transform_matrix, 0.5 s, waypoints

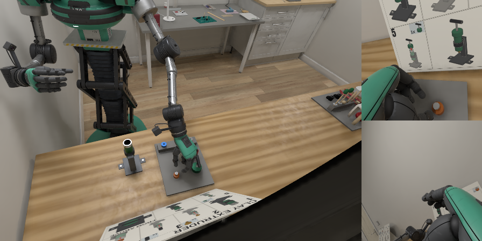R 433 48 353, -27 96 -6, 86 27 43, 96, tips 15 -12 123, 21 106 124, 4 106 125, -13 107 122, -28 104 102. L 609 453 62, 19 -17 -97, -66 -75 0, 12, tips 15 -28 125, 16 -66 125, 6 -44 74, -10 -40 66, -22 -39 60. Camera 995 408 737, -69 5 -73, 1 100 7
right matrix: -0.427 0.862 -0.273 0.433 -0.069 0.270 0.960 0.048 0.902 0.429 -0.055 0.353; gripper: 0.096; thumb: 0.015 -0.012 0.123; index: 0.021 0.106 0.124; middle: 0.004 0.106 0.125; ring: -0.013 0.107 0.122; little: -0.028 0.104 0.102
left matrix: 0.730 -0.656 0.190 0.609 -0.633 -0.755 -0.171 0.453 0.256 0.005 -0.967 0.062; gripper: 0.012; thumb: 0.015 -0.028 0.125; index: 0.016 -0.066 0.125; middle: 0.006 -0.044 0.074; ring: -0.010 -0.040 0.066; little: -0.022 -0.039 0.060

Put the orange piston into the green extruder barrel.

right matrix: -0.429 0.861 -0.272 0.433 -0.069 0.269 0.961 0.048 0.901 0.431 -0.056 0.354
left matrix: 0.723 -0.664 0.192 0.619 -0.642 -0.748 -0.168 0.443 0.255 -0.001 -0.967 0.034; thumb: 0.015 -0.028 0.124; index: 0.016 -0.065 0.125; middle: 0.007 -0.044 0.074
